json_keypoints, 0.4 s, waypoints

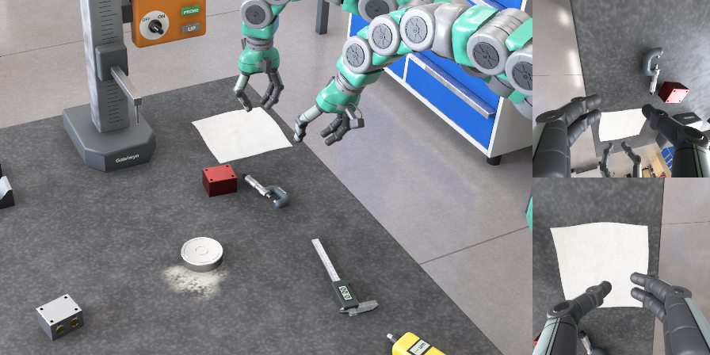R 749 -465 73, 0 0 -100, -89 -45 0, 25, tips 0 -22 146, 12 20 147, -12 20 147. L 632 -276 115, 37 -16 -92, 84 47 26, 56, tips 0 37 145, 12 -35 146, -12 -35 146. Camera 776 1209 1115, -3 -80 -60, -100 1 4
{"right": {"points": [748.5, -465.1, 193.1, 769.0, -454.6, 73.2, 728.7, -474.9, 73.0], "thumb": [0.0, -21.9, 145.5], "index": [11.5, 20.4, 146.6], "middle": [-11.5, 20.4, 146.6]}, "left": {"points": [587.7, -257.3, 224.7, 663.6, -258.3, 124.3, 599.9, -294.1, 105.0], "thumb": [0.0, 37.2, 145.3], "index": [11.5, -35.4, 146.4], "middle": [-11.5, -35.5, 146.4]}}

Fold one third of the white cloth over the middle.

{"right": {"points": [748.4, -464.8, 136.1, 768.9, -454.2, 16.1, 728.4, -474.6, 16.0], "thumb": [0.0, -22.6, 145.3], "index": [11.5, 20.2, 146.2], "middle": [-11.5, 20.2, 146.2]}, "left": {"points": [587.5, -257.4, 224.7, 663.5, -258.3, 124.4, 599.6, -294.2, 105.0], "thumb": [0.0, 37.2, 145.4], "index": [11.5, -35.8, 146.4], "middle": [-11.5, -35.8, 146.4]}}
